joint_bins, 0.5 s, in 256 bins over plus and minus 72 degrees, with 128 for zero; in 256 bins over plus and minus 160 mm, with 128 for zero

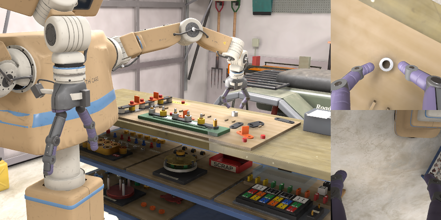R joints -14 141 26 124 -58 39 65, 309 -354 188, 0 0 -100, 0 100 0, 126, tips 0 -74 146, 0 74 147. L joints -61 134 -5 48 -43 41 -66, 348 752 61, -8 33 -94, 97 25 0, 39, tips 0 28 146, 0 -27 146. Torso joints 467. Base. Camera 787 -984 469, -39 89 -24, 91 41 1

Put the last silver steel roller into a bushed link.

128 128 128 128 128 128 128 255 128 128 128 128 128 128 121 126 132 127 132 125 132 63 128 125 128 128 131 128 128 128 128 128
